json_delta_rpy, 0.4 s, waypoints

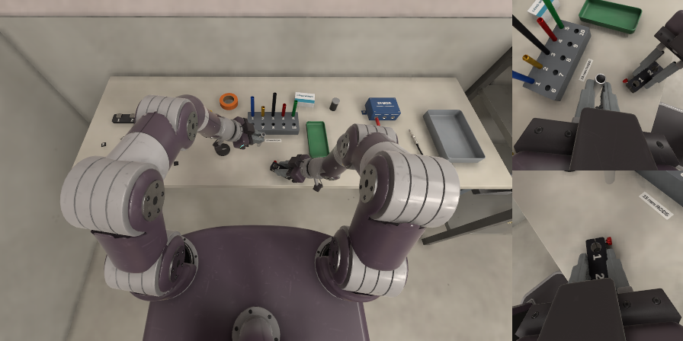R 440 -94 27, 37 62 -70, 86 -50 1, 29. L 515 -7 125, 33 -62 -71, -94 -24 -22, 14. Camera 7 0 830, 47 0 -88, 0 -100 0

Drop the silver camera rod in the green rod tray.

{"right": {"position": {"x": -0.1, "y": 0.5, "z": 0.1}, "rotation": {"roll": 0.0, "pitch": -0.1, "yaw": 0.0}, "grip": 0.21}, "left": {"position": {"x": 13.6, "y": -52.2, "z": 8.2}, "rotation": {"roll": 15.0, "pitch": -9.8, "yaw": -19.3}, "grip": 0.00}}
